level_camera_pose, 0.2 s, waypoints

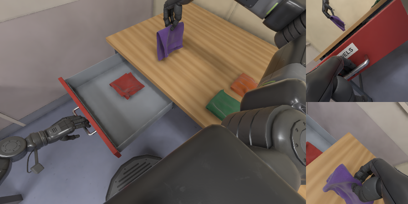R 101 318 553, 9 99 -7, -73 12 67, 0, tips 17 43 122, 20 59 126, 4 57 124, -12 52 122, -27 54 109. L -289 612 186, 31 91 28, -67 42 -61, 56, tips 15 -11 124, 21 -82 126, 4 -82 125, -13 -83 122, -28 -85 109. Base. Head -34 54. Camera 1284, 6 87 50, 100 -7 0
R525579388509599493427512567000t500500500i500500500m500500500r500500500l500500500 L428653296531591528433542439056t500500500i500500500m500500500r500500500l500500500 B500500500 E500500

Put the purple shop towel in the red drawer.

R517579382510599491427513567000t501514494i499486495m501496498 Lr500501500l501501500
